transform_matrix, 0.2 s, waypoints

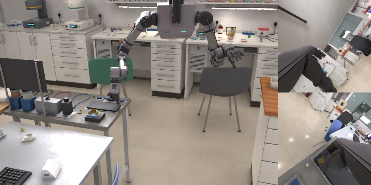R 372 -437 36, 0 0 -100, 100 8 -1, 5, tips 15 32 124, 21 59 126, 5 44 65, -12 42 57, -28 39 53. L 559 338 376, 80 19 -57, -60 25 -76, 96, tips 15 12 123, 26 -105 124, 5 -106 125, -16 -106 122, -40 -102 103. Base. Camera 2286 -148 958, -91 -6 -40, -5 100 -3
right matrix: -0.075 0.997 -0.005 0.372 0.997 0.075 -0.004 -0.437 -0.004 -0.005 -1.000 0.036; gripper: 0.005; thumb: 0.015 0.032 0.124; index: 0.021 0.059 0.126; middle: 0.005 0.044 0.065; ring: -0.012 0.042 0.057; little: -0.028 0.039 0.053
left matrix: -0.001 -0.603 0.798 0.559 -0.950 0.250 0.187 0.338 -0.312 -0.758 -0.573 0.376; gripper: 0.096; thumb: 0.015 0.012 0.123; index: 0.026 -0.105 0.124; middle: 0.005 -0.106 0.125; ring: -0.016 -0.106 0.122; little: -0.040 -0.102 0.103
base: 0.000 0.000 0.000

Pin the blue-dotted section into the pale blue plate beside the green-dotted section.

right matrix: 0.098 0.995 -0.012 0.345 0.995 -0.098 -0.003 -0.431 -0.004 -0.012 -1.000 0.037; gripper: 0.000; thumb: 0.017 0.039 0.122; index: 0.021 0.053 0.123; ring: -0.012 0.042 0.058; little: -0.027 0.039 0.053
left matrix: 0.000 -0.603 0.798 0.559 -0.950 0.250 0.189 0.338 -0.313 -0.758 -0.572 0.376
